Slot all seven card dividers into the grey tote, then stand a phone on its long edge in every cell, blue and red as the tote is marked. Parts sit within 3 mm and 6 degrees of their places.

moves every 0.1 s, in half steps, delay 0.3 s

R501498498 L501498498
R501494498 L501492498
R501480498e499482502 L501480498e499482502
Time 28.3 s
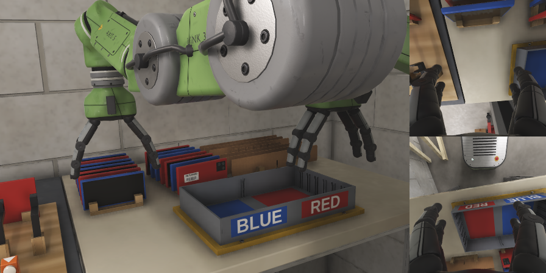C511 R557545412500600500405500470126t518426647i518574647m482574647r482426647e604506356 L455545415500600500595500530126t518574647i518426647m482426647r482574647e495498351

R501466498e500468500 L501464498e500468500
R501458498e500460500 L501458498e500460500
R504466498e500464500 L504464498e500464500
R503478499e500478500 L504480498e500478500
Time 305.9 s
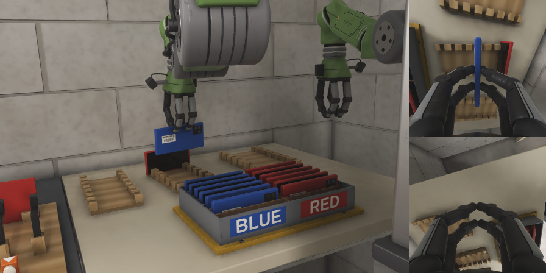C511 R586537495500600500522500402000t518490645i518506645m482507644r482492644e594491420 L483539480495599511449488585004t518509646i518489646m482489646r482510646e500497397

Rt500517491i500477485m500476485r500524486 L550500393494504499500
Rt500509496i500486493m500486493r500514493 L551500391496504500500
Rt500502499i500496498m500496498r500504498 L551502391496504498500
Rt500497501i500503502m500502502r500498502 L550502393495504497500
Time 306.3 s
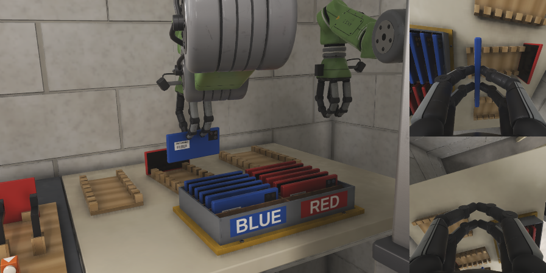C511 R586537495500600499522500402000t518493643i518503644m482505643r482495643e594491421 L493539459495599510452489587004t518509646i518489646m482489646r482509646e505502377

Rm500502501r500498501 L550500393495504497500
L550502393496504498500
Rt500506498i500491496m500492496r500508496 L550504393496504498500
Rt500515492i500479487m500480488r500520488 L548506397
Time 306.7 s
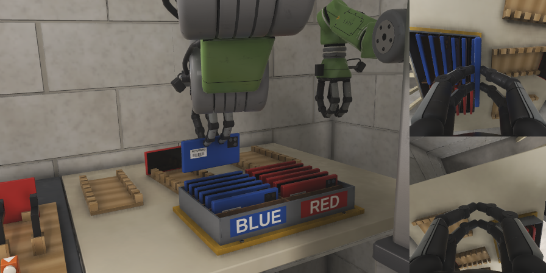C511 R586537495500600500522500402000t518491644i518505645m482507644r482493644e594491421 L504539437496599509454490588004t518509646i518489646m482489646r482509646e508503356

Rt500519489i500473482m500474483r500526483 L545508404496502498500
Rt500513493i500481488m500481489r500519489 L536510418496502498500
Rt500506497i500491495m500491496r500509496 L527510438
Rt500498501i500501501m500501501r500499502 L519508460
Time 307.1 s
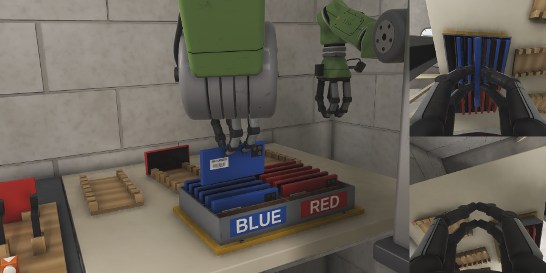C511 R586537495500600500522500402000t518493644i518504644m482505643r482494643e594491421 L513540418496600509456490589004t518509646i518489646m482489646r482509646e506502340

Rt500497501i500503501m500503502r500497502 L509504480
Ri500502501m500502501
Rt500501499i500498499m500498499r500501499
Rt500511495i500485492m500485492r500515492
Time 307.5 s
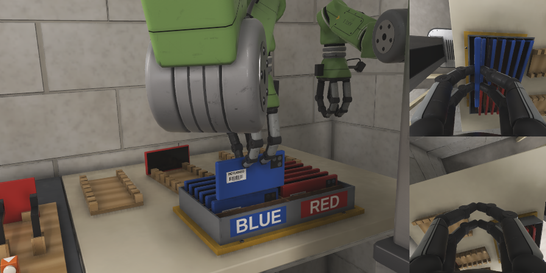C511 R586537495500600500522500402000t518492644i518504644m482506644r482494643e594491421 L519542405497600508456491590004t518509646i518489646m482489646r482509646e502503330

Rt500519490i500474484m500474484r500526484
Rt500517491i500476485m500476485
Rt500509496i500486493m500486493r500514493
Rt500502499i500496498m500496498r500504498
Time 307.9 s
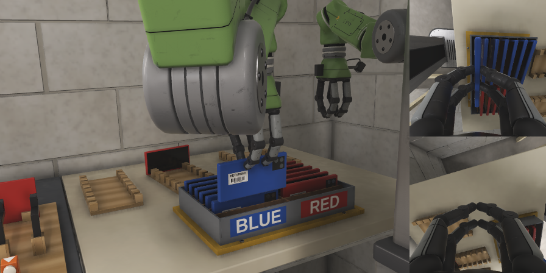C511 R586537495500600500522500402000t518493643i518504644m482505643r482494643e594491421 L520542405497600508456492590004t518509646i518489646m482489646r482509646e502503329

Rt500497501i500502501m500502501r500498501
Ri500502501m500502501r500498501
hold
Rt500506497i500492496m500492496r500508496
Rt500515493i500480489m500480489r500520489
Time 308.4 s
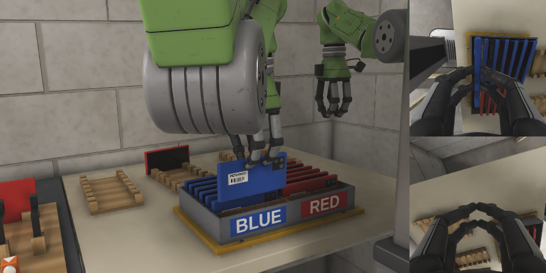C511 R586537495500600500522500402000t518491644i518505645m482507644r482493644e594491421 L520542405497600507456492590004t518509646i518489646m482489646r482509646e502503329

Rt500519490i500474483m500474484r500526484
Rt500512494i500483490m500482490r500518490
Rt500504498i500492496m500492496r500508496
Rt500497501i500502501m500502501r500498501
Rt500497501i500503502m500503502r500497502
Ri500502501m500502501r500498501
Rt500501499i500499499m500498499r500502499
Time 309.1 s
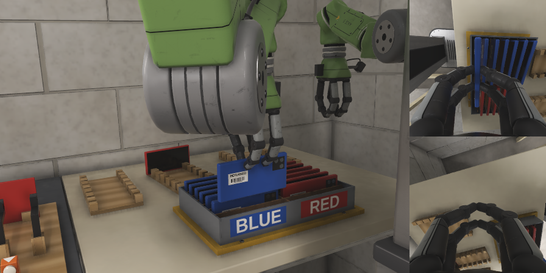C511 R586537495500600500522500402000t518493644i518504644m482505643r482494643e594491421 L520542405497600507456492590004t518509646i518489646m482489646r482509646e502503329

Rt500510495i500485492m500485492r500515492
Rt500518491i500475484m500474485r500526485
Rt500516492i500478487m500478487r500522487
Rt500508497i500488494m500488494r500512494
Rt500501500i500498500m500498500r500502500
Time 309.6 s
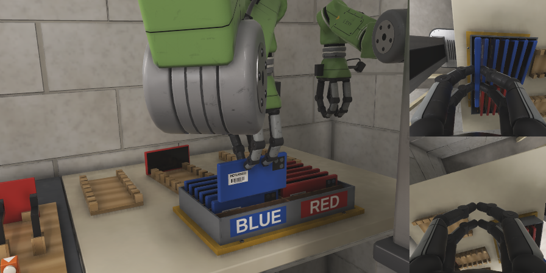C511 R586537495500600500522500402000t518492643i518504644m482506644r482494643e594491421 L520542405497600507456492590004t518509646i518489646m482489646r482509646e502503329

Rt500497501i500503501m500502501r500498501
Rm500502501r500498501
hold
Rt500508496i500489494m500490494r500510494 Lt500480489m500532480r500471483
Rt500517492i500477487m500478487r500522487
Rt500519490i500474484m500474484r500525484
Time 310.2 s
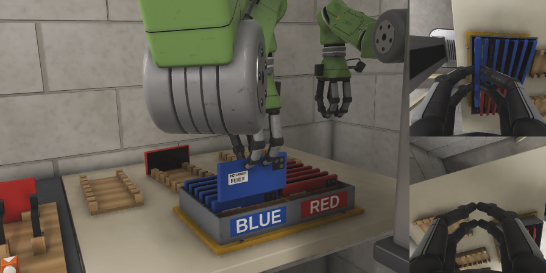C511 R586537495500600500522500402000t518491644i518506645m482507645r482492644e594491421 L520542405497600507456492590004t518509646i518489646m482489646r482509646e502503329

Rt500511495i500484492m500484492r500515492
Rt500503499i500493498m500494498r500506498
Rt500497501i500502502m500503502r500497502
Rt500497501i500502501
Rt500498500
Rt500503499i500496498m500495498r500505498
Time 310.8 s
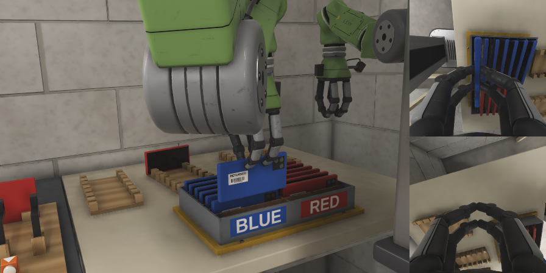C511 R586537495500600500522500402000t518493644i518504644m482506644r482494643e594491421 L520542405497600507456492590004t518509646i518489646m482490646r482510646e502503329

Rt500512494i500483490m500482490r500518491
Rt500519489i500474482m500473482r500527483
Rt500515492i500479487m500478487r500522487
Rt500507496i500489494m500488494r500512494
Rt500500499i500499500m500498500r500502500 L501510498498502499500
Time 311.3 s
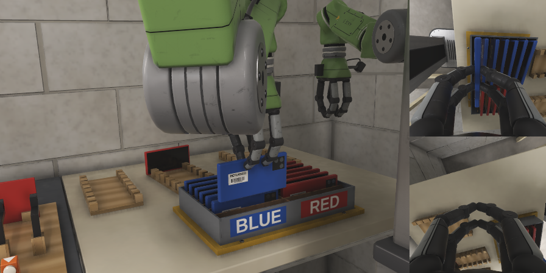C511 R586537495500600500522500402000t518493643i518503643m482505643r482495643e594491421 L520542405497600507456492590004t518509646i518489646m482490646r482510646e502503329

Rt500497501i500503502m500502501r500497501 L501522498496504498500
Ri500503502m500502501 L499536497
Ri500502501m500501500 L499546497502502501500
Rt500507497i500490495m500490495r500511495 L502550496504500502500
Rt500516492i500478487m500478487r500522488 L503550495505500503500
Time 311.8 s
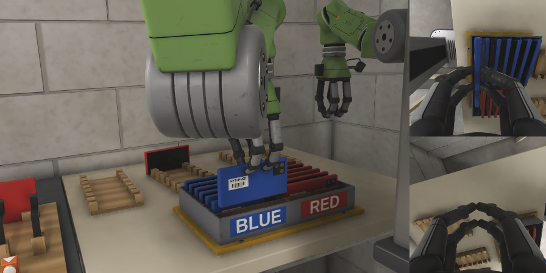C511 R586537495500600500522500402000t518490644i518506645m482507645r482492644e594491421 L520547405498600506458494591004t518509646i518489646m482490646r482510646e502505330

Rt500519490i500474483m500474483r500527484 L502542492507500503500
Rt500512494i500483490m500481490r500518490 L502534492509500504500
Rt500505498i500492496m500491496r500508496 L503524495
Rt500497501i500502501m500501501r500498501 L502516496
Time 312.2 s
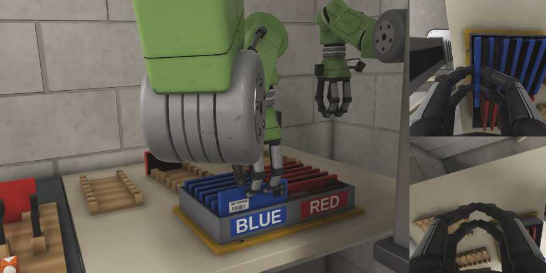C511 R586537495500600500522500402000t518493643i518503644m482505643r482495643e594491421 L520557404496600509458490590004t518509646i518489646m482490646r482510646e500510326

Rt500497501i500503501m500502501r500497501 L501508498
Ri500502501
Rt500502499i500497499m500497498r500503499
Rt500511495i500484492m500484492r500516492
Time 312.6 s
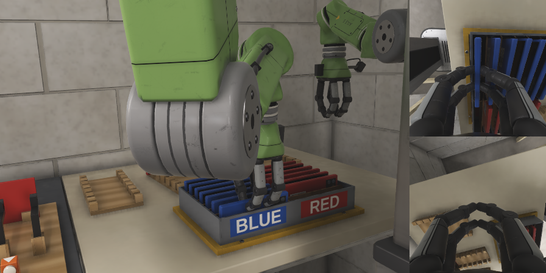C511 R586537495500600500522500402000t518491644i518505645m482507644r482492644e594491421 L520561404495599511458487590004t518509646i518489646m482490646r482510646e499512325

Rt500519490i500474483m500474484r500526484
Rt500516492i500478486m500478487r500522487
Rt500508497i500488494m500488494r500512494
Rt500501500i500498500m500498500r500502500
Rt500497501i500503502m500503502r500497502 Lt500488494i500521490m500520490r500481491
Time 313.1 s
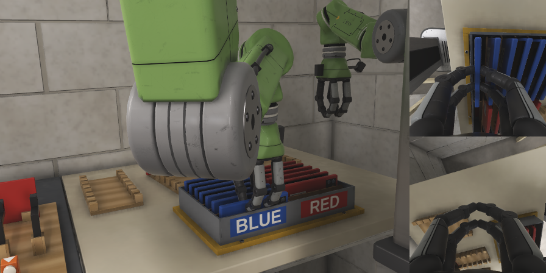C511 R586537495500600500522500402000t518493643i518503644m482505643r482494643e594491421 L520561404495599511458488590004t518509646i518489646m482490646r482510646e499512325

Ri500502501m500503501r500498501 Lt500498499i500504499m500504499r500497499
Lt500501500i500499500m500499500r500501500
Rt500507497i500491495m500491495r500509495 Lt500501500i500498500m500498500r500501500
Rt500516493i500479488m500479488r500521488 Lt500500499i500497500m500497500r500500499
Rt500519489i500474482m500473483r500527483 Lt500501499i500497500m500497500r500501499
Rt500513493i500481488m500481489r500519489 Lt500502499i500495500m500495500r500502499
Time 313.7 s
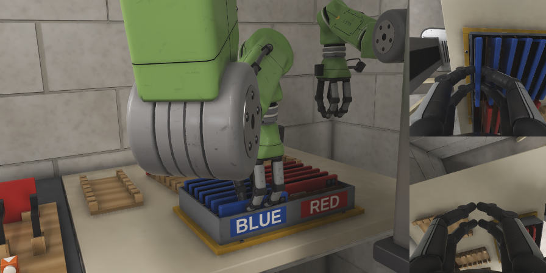C511 R586537495500600500522500402000t518490645i518506645m482508645r482492645e594491421 L520561404495599511458488590007t518512647i518489646m482489646r482513647e499512325

Rt500505497i500491495m500491496r500509496 Li500495501m500495501
Rt500498501i500501501m500501501r500499501 Li500495501m500495501r500501500
Rt500497500i500502501m500502501r500498501 L498498499i500496501m500496501
Rt500498501i500502501r500498501 L497492501i500496501m500496501e503504504
